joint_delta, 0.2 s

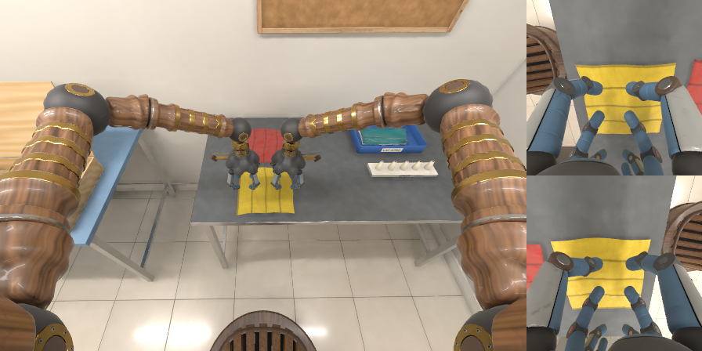R joints 24 90 -123 88 90 -57 -70, 699 -95 947, 0 0 -100, -71 71 0, 59, tips 0 -40 179, 39 0 178, 0 39 179, -39 0 179. L joints 23 88 -121 88 89 -59 -70, 699 81 947, 0 0 -100, 71 71 0, 60, tips 0 40 179, 39 0 179, 0 -40 179, -40 0 179. Torso joints 502. Base. Head 0 52. Camera 115 0 1739, 61 0 -79, 0 -100 0

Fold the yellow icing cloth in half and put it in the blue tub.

R502503502504500498501501t500499500i501500500m500500500r499500501 L501502502503500498501500t500500499i500500500m500500500r500500500 T475 B500500500
